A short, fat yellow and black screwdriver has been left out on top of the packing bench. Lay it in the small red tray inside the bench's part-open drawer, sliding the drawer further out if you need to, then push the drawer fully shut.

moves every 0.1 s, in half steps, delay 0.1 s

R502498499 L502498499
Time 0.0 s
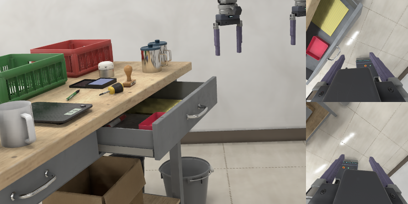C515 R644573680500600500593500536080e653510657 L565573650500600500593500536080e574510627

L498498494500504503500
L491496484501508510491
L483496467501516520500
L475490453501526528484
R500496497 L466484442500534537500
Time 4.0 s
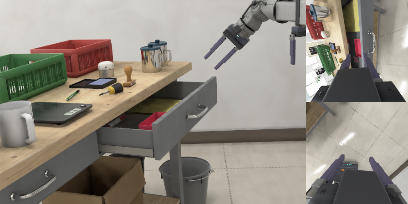C515 R644594680500600500593500536080e653531657 L543575616435570529564571471039e593531574

R500556500e500544500 L500550500e498544501
R500556500e500544500 L500548500e498544501
R500556497e502544499 L500548500e500544500
R500556497e502546499 L502550499e500546500
R502558499e500546500 L502552499e498546501
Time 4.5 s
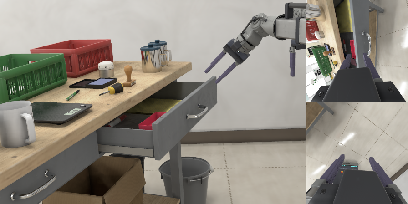C515 R644606680500600500593500536080e653544657 L543588616435570529564571471039e593544574

R500556500e500546500 L500550497e500546500
R500556500e500544500 L499550498e498544501
R500556500e500544500 L500550500e498544501
R502554499e500544500 L502548499e500544500
R502556499e502546499 L502548499e502546499
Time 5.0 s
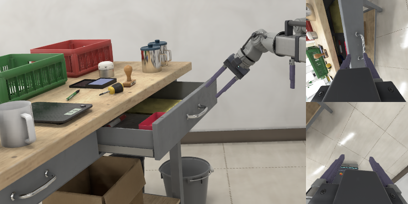C515 R644619680500600500593500536080e653556657 L543600616435570529564571471039e593556574

R500556497e500546500 L502550499e500546500
R499554498e500546500 L500548500e498546501
R500550500e500546500 L500542500e502546499
R500540500e500542500 L502534499e506542498
R502526499e500528500 L502522499e503528497
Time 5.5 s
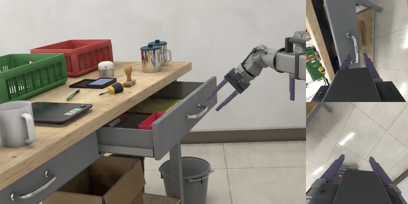C515 R644630680500600500593500536080e653569657 L543611616435570529564572472039e593569574

L499508498
hold
hold
R500498500 L502498499
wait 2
L496498501
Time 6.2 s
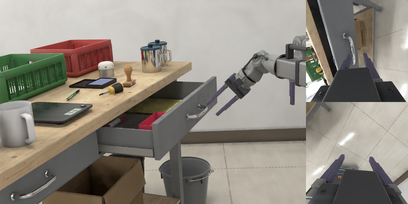C515 R644635680500600500593500536080e653572657 L543616616434569530563572472039e594572574

L488498505
L478502508499500498500
L469508510498500494500
L467516510497500490500
L469520510494500487500
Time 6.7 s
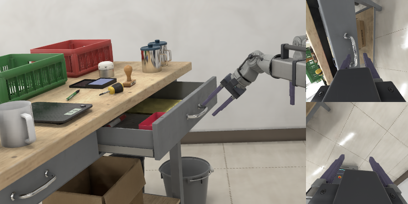C515 R644635680500600500593500536080e653572657 L540616617435570529564572471039e589572576

L478520508494500487500
L488514505497500490500
L496506501
hold
L499498498500500500500
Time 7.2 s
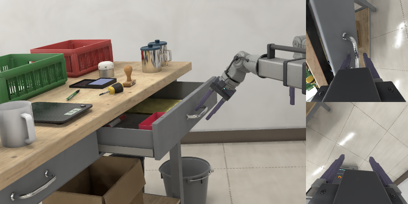C515 R644635680500600500593500536080e653572657 L534621619442577526571563469039e581572581

L500498500500500500461
hold
L502498499
hold
hold
hold
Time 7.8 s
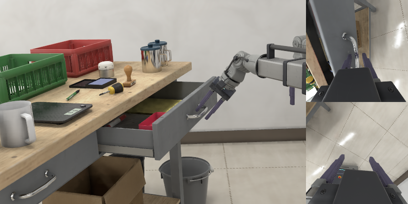C515 R644635680500600500593500536080e653572657 L534621619442578526571563468029e581572581

hold
hold
hold
hold
L507498496
L518498493
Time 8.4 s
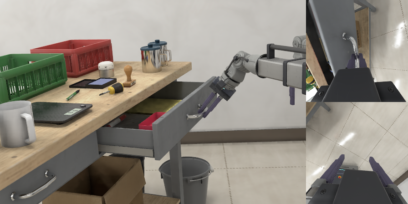C515 R644635680500600500593500536080e653572657 L534621619442578526571563468012e581572581

L538498483
L554498474
L563498472
L559498473
L547498478
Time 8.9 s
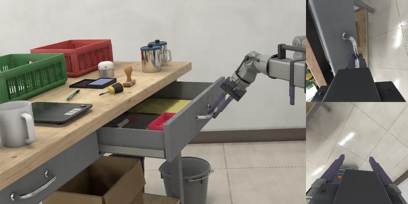C515 R644635680500600500593500536080e653572657 L543621615442577526570563468012e588572576

L532498485500498500532
L516498491
hold
hold
hold
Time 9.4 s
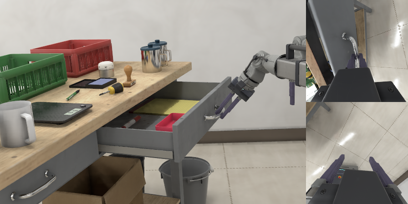C515 R644635680500600500593500536080e653572657 L549621613442577525571563468017e594572573

hold
hold
hold
L502498499
L506498498
